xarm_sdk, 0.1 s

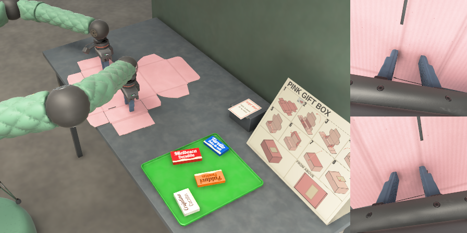R 822 -118 19, 0 9 -100, -1 100 9, 40. L 821 186 18, 0 -9 -100, -1 100 -9, 40. Base. Camera 438 -1348 1077, 33 67 -66, 90 -45 -1
right.set_servo_cartesian([822.1, -118.1, 18.6, 175.0, -0.2, -179.6])
right.set_gripper_position(311)
left.set_servo_cartesian([820.7, 185.6, 18.1, -175.1, -0.1, -179.2])
left.set_gripper_position(310)
base.move(0.0, 0.0, 0.0)

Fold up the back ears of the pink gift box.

right.set_servo_cartesian([833.4, -123.6, 32.1, 174.6, 0.0, -179.5])
left.set_servo_cartesian([832.0, 189.2, 32.4, -174.6, 0.0, -179.6])
base.move(0.3, -0.1, 0.0)
